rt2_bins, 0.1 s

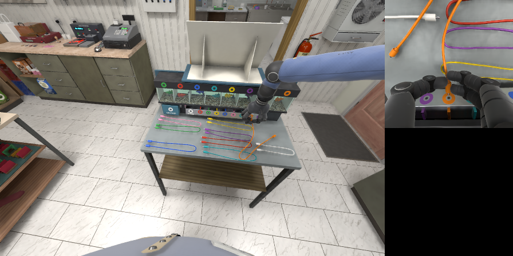R 829 -276 65, 17 -1 -99, 10 100 0, 1, tips 0 -14 160, 15 5 161, -15 14 161. Base. Camera 137 4 706, 68 9 -73, 13 -99 0

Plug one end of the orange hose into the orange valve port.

0 132 128 128 128 133 128 255 128 128 128 128 128 128 128 128 128 128 128 128
